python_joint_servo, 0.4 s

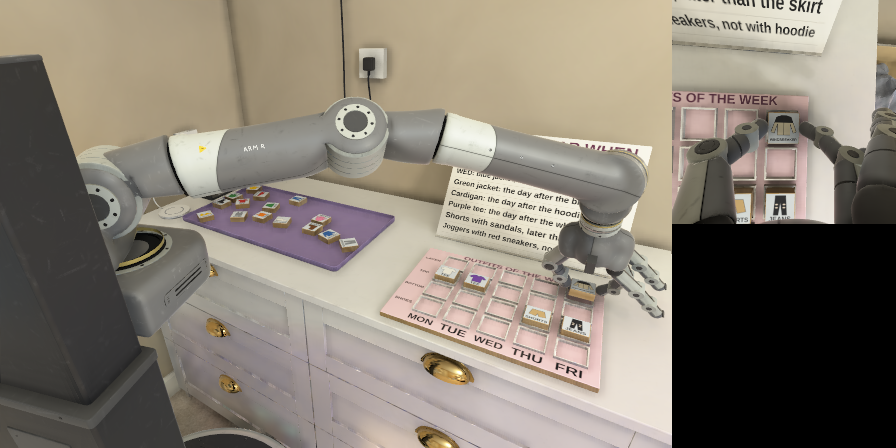R joints 61 78 -45 35 46 79 -9, 382 -779 51, 38 -15 -91, -30 -95 4, 41, tips 0 -34 176, 30 116 164, 0 31 178, -30 116 165. Torso joints 732. Base. Camera -382 -500 533, 85 26 -45, 27 -96 -4
arm.servo_j([1.065, 1.366, -0.783, 0.617, 0.804, 1.382, -0.157])
arm.gripper.move(0.041)
arm.move_thumb(0.000, -0.034, 0.176)
arm.move_index(0.030, 0.116, 0.164)
arm.move_middle(0.000, 0.031, 0.178)
arm.move_ring(-0.030, 0.116, 0.165)
torso.move(0.732)
base.move(0.000, 0.000, 0.000)

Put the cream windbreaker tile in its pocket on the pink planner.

arm.servo_j([1.059, 1.372, -0.778, 0.631, 0.813, 1.356, -0.152])
arm.gripper.move(0.026)
arm.move_thumb(0.000, -0.032, 0.175)
arm.move_middle(0.000, 0.027, 0.178)
arm.move_ring(-0.030, 0.116, 0.164)
